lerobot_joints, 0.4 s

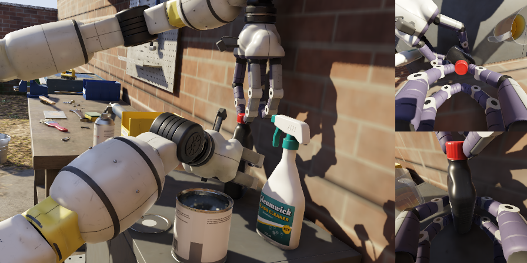R joints 63 1 -56 78 -118 47 -99, 840 323 78, 35 85 -40, 93 -38 1, 51, tips 30 -41 233, 29 35 232, -29 38 233, -29 -35 232. L joints 113 29 -95 62 101 -102 -36, 872 355 233, 8 3 -100, -36 93 0, 32, tips 30 29 234, 29 -29 234, -29 -10 228, -29 10 228. Torso joints 549. Camera 872 -703 390, -14 97 -21, 98 16 10
{"right_j1.pos": 62.9, "right_j2.pos": 1.2, "right_j3.pos": -55.9, "right_j4.pos": 78.4, "right_j5.pos": -118.1, "right_j6.pos": 46.9, "right_j7.pos": -98.7, "right_grip.pos": 25, "right_thumb_x.pos": 29.5, "right_thumb_y.pos": -40.8, "right_thumb_z.pos": 233.1, "right_index_x.pos": 29.5, "right_index_y.pos": 35.5, "right_index_z.pos": 232.3, "right_middle_x.pos": -29.5, "right_middle_y.pos": 38.4, "right_middle_z.pos": 232.7, "right_ring_x.pos": -29.5, "right_ring_y.pos": -35.2, "right_ring_z.pos": 232.2, "left_j1.pos": 112.8, "left_j2.pos": 28.7, "left_j3.pos": -95.2, "left_j4.pos": 61.7, "left_j5.pos": 100.9, "left_j6.pos": -101.8, "left_j7.pos": -36.0, "left_grip.pos": 16, "left_thumb_x.pos": 29.9, "left_thumb_y.pos": 28.7, "left_thumb_z.pos": 233.8, "left_index_x.pos": 29.5, "left_index_y.pos": -29.0, "left_index_z.pos": 234.3, "left_middle_x.pos": -29.5, "left_middle_y.pos": -9.7, "left_middle_z.pos": 227.7, "left_ring_x.pos": -29.5, "left_ring_y.pos": 10.0, "left_ring_z.pos": 227.8, "t1.pos": 549.0}

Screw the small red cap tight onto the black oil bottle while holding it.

{"right_j1.pos": 63.1, "right_j2.pos": 1.1, "right_j3.pos": -55.9, "right_j4.pos": 78.1, "right_j5.pos": -117.8, "right_j6.pos": 47.2, "right_j7.pos": -98.7, "right_grip.pos": 18, "right_thumb_x.pos": 29.5, "right_thumb_y.pos": -19.3, "right_thumb_z.pos": 226.3, "right_index_x.pos": 29.5, "right_index_y.pos": 9.3, "right_index_z.pos": 224.1, "right_middle_x.pos": -29.5, "right_middle_y.pos": 9.2, "right_middle_z.pos": 223.5, "right_ring_x.pos": -29.5, "right_ring_y.pos": -7.6, "right_ring_z.pos": 222.6, "left_j1.pos": 111.1, "left_j2.pos": 29.1, "left_j3.pos": -91.7, "left_j4.pos": 62.1, "left_j5.pos": 101.4, "left_j6.pos": -101.2, "left_j7.pos": -75.4, "left_grip.pos": 9, "left_thumb_x.pos": 29.4, "left_thumb_y.pos": 2.4, "left_thumb_z.pos": 223.0, "left_index_x.pos": 27.5, "left_index_y.pos": 8.3, "left_index_z.pos": 219.1, "left_middle_x.pos": -29.5, "left_middle_y.pos": 7.2, "left_middle_z.pos": 219.7, "left_ring_x.pos": -29.5, "left_ring_y.pos": -7.0, "left_ring_z.pos": 219.8, "t1.pos": 549.0}
